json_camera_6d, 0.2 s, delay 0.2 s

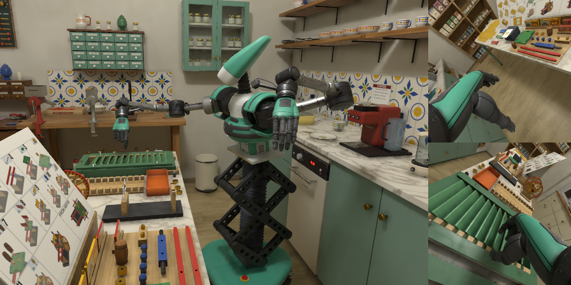R -445 11 1545, 1 97 25, 19 25 -95, 26, tips 15 18 124, 15 76 126, 6 43 74, -10 40 66, -21 40 59. L 198 -3 953, -3 97 25, 20 -24 95, 96, tips 15 12 123, 21 -106 124, 4 -106 125, -13 -107 122, -28 -104 102. Base. Camera 1366, 2 -97 -25
{"right": {"position": [-0.445, 0.011, 1.545], "rotation": [0.982, -0.053, 0.180, 0.188, 0.246, -0.951], "gripper": 0.026, "thumb": [0.015, 0.018, 0.124], "index": [0.015, 0.076, 0.126], "middle": [0.006, 0.043, 0.074], "ring": [-0.010, 0.040, 0.066], "little": [-0.021, 0.040, 0.059]}, "left": {"position": [0.198, -0.003, 0.953], "rotation": [-0.979, -0.078, 0.190, 0.204, -0.241, 0.949], "gripper": 0.096, "thumb": [0.015, 0.012, 0.123], "index": [0.021, -0.106, 0.124], "middle": [0.004, -0.106, 0.125], "ring": [-0.013, -0.107, 0.122], "little": [-0.028, -0.104, 0.102]}, "base": [0.000, 0.000, 0.000]}

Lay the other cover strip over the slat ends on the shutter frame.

{"right": {"position": [-0.460, 0.019, 1.629], "rotation": [0.981, -0.048, 0.190, 0.196, 0.243, -0.950], "gripper": 0.022, "thumb": [0.015, 0.017, 0.124], "index": [0.015, 0.076, 0.126], "middle": [0.006, 0.044, 0.074], "ring": [-0.010, 0.040, 0.066], "little": [-0.021, 0.040, 0.060]}, "left": {"position": [0.198, -0.003, 0.954], "rotation": [-0.979, -0.078, 0.190, 0.204, -0.241, 0.949], "gripper": 0.096, "thumb": [0.015, 0.012, 0.123], "index": [0.021, -0.106, 0.124], "middle": [0.004, -0.106, 0.125], "ring": [-0.013, -0.107, 0.122], "little": [-0.028, -0.104, 0.102]}, "base": [0.000, 0.000, 0.000]}
